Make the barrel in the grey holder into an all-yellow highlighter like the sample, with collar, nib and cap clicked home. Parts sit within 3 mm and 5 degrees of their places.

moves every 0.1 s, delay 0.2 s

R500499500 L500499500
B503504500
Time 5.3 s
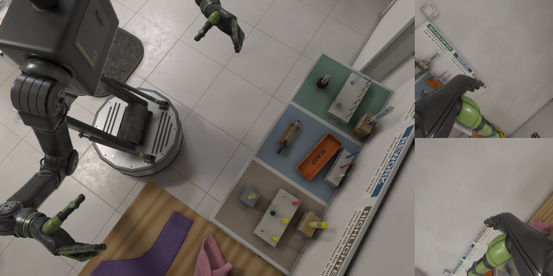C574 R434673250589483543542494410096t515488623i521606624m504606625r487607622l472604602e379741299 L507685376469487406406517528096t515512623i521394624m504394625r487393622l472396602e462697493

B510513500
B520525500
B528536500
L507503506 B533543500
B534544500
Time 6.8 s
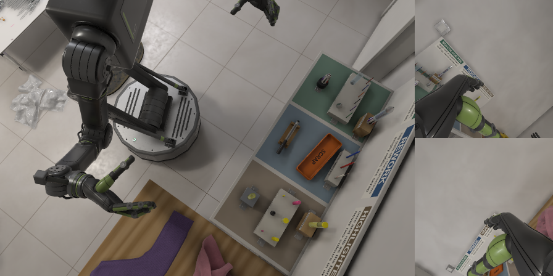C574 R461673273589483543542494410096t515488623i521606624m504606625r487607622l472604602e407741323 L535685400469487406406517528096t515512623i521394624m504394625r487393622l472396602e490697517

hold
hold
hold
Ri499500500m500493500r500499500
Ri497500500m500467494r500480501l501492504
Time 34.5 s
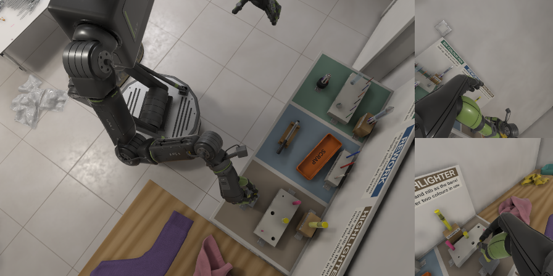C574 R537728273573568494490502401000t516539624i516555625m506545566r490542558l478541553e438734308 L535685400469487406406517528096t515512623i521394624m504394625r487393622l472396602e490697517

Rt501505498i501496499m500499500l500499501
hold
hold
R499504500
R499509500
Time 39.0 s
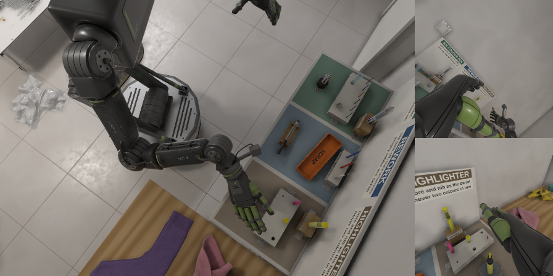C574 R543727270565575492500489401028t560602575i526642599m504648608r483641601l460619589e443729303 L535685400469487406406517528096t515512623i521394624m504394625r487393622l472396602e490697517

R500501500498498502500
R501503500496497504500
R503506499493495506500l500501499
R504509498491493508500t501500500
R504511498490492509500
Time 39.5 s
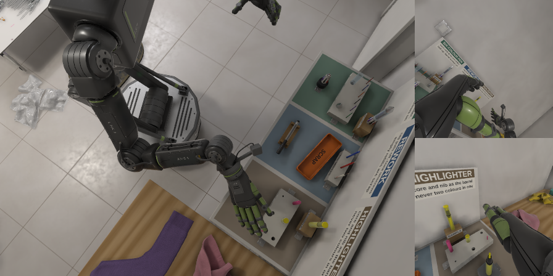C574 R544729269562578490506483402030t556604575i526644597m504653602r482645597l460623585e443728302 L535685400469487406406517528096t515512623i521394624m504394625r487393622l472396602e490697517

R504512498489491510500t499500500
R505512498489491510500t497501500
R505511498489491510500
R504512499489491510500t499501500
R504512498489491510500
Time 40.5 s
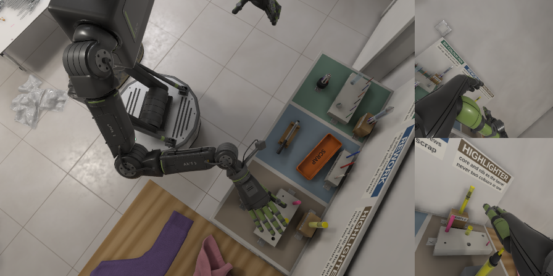C574 R549744267536589471548456424030t556604574i526644597m504653602r482645597l460623585e442723295 L535685400469487406406517528096t515512623i521394624m504394625r487393622l472396602e490697517

R501509500493494506500t499500500
R500509501496497503500t499501500
R499511501499499501500t501500500
R499513501t501500500
R499512500
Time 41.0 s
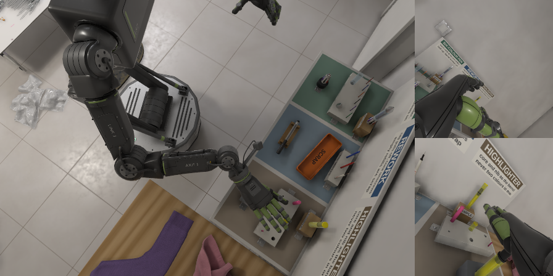C574 R549750267531588465558453434029t556604574i526644597m504653602r482645597l460623585e443723295 L535685400469487406406517528096t515512623i521394624m504394625r487393622l472396602e490697517

R498514501t501500500
R498517501
R499517500
Rt499500500
Rt498501500
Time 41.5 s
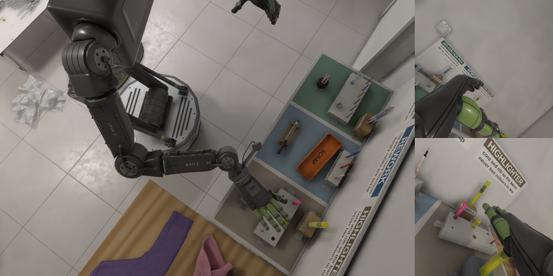C574 R549752267531589465559454434030t558603574i526644597m504653602r482645597l460623585e443723296 L535685401469487406406518528096t515512623i521394624m504394625r487393622l472396602e490697517

hold
R498513499t499500500
R498501499
R499487499t499500500
R503476495502501496500
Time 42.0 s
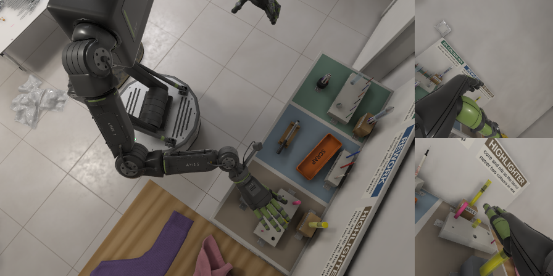C574 R549752267529589466560455433030t556604574i526644597m504653602r482645597l460623585e443723295 L535685400469487406406517528096t515512623i521394624m504394625r487393622l472396602e490697517

R507471492506501494500e505489492
R512474487509501494500
R516477484510501495500
R514481487508500496500
R508485493505500497500
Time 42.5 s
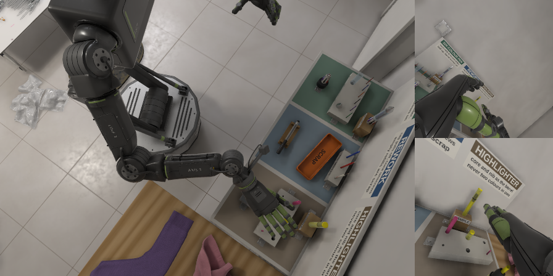C574 R556739261536591478555460427029t555604574i526644597m504653602r482645597l460623585e448718292 L535685400469487406406517528096t515512623i521394624m504394625r487393622l472396602e490697517

R502490497503500498500
hold
hold
R499499501
hold
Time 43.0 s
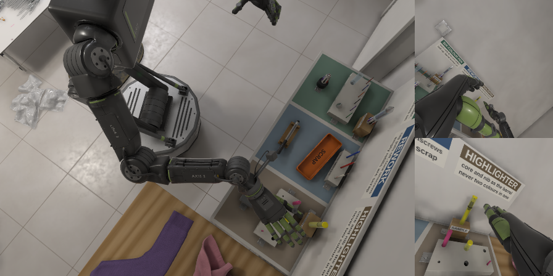C574 R557736260538591481554462425029t555604574i526644597m504653602r482645597l460623585e450716292 L535685400469487406406517528096t515512623i521394624m504394625r487393622l472396602e490697517

Rt511492505i498495506m500493508r500498502
Rt523467521i494484516m499455524r501479516l501492507
Rt514438538i491472522m500409509r504427519l506460519
Rt479415544i491468520m502406469r507402484l515426502
Rt442415529m503441449r506426454l517429469
Rt447448512i498489505r503469455l505459458
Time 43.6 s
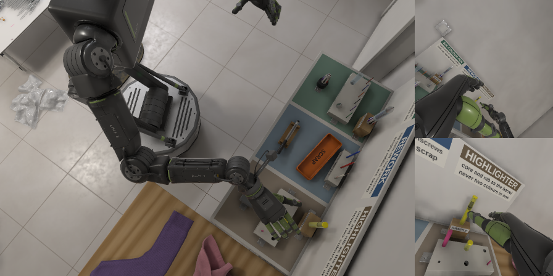C574 R557736260538591481554462425029t571545612i517617619m504562611r486570615l473580603e450716292 L535685400469487406406517528096t515512623i521394624m504394625r487393622l472396602e490697517

Rt468471498r501495479l505491474
Rt488489497r500499493l504500491
Rt495505500i500494502r500500495l502500496
R499497500501501499500t497516501i500488502
R500496499503501498500i500488501
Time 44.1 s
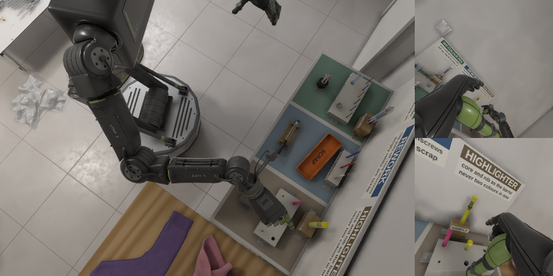C574 R557736260538591481554462425064t516494624i515602625m506543575r490540567l478539560e450716292 L535685400469487406406517528096t515512623i521394624m504394625r487393622l472396602e490697517

R502497497506500497500t500510500i500489500
R504499495508500496500t500511500i500490500
R504502494510501495500t500513500i500488500
R505504494511501495500t500511500i500489500
R505506493511501495500t500502500i500490500
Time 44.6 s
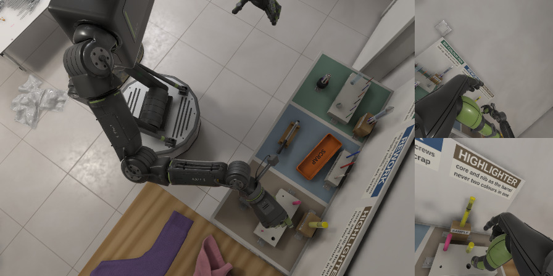C574 R559736258543590492551468420036t515513625i515584626m506543575r490540566l478539560e451715292 L535685400469487406406517528096t515512623i521394624m504394625r487393622l472396602e490697517

R505506494511501494500t500501500i500495500
R504506494511501494500t500502500i500496500
R504507494512501494500t500499500
R503508494512501494500t500504499i500494499m500500498r500501499l501501499
R503509495511501494500t500502500i500500499m500500499r500501500l501500500
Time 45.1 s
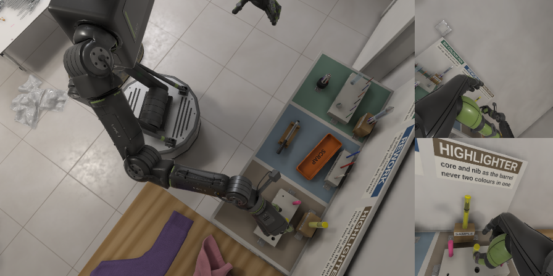C574 R563740255551585510547482414026t515518625i515574626m506543575r490540566l478539560e453715293 L535685400469487406406517528096t515512623i521394624m504394625r487393622l472396602e490697517

R503509495511501494500t500502500i500501500r500500501
R503508496511501495500m500500501
R502508497510500496500
R500507498508500496500
R499505499506501496500
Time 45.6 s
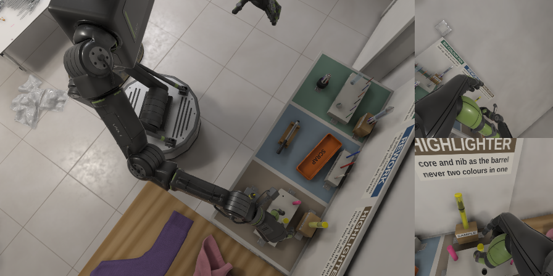C574 R565746253560575528545497411024t515520625i515574625m506543574r490540566l479539560e456715294 L535685400469487406406517528096t515512623i521394624m504394625r487393622l472396602e490697517

R499503500505501498500
hold
hold
hold
hold
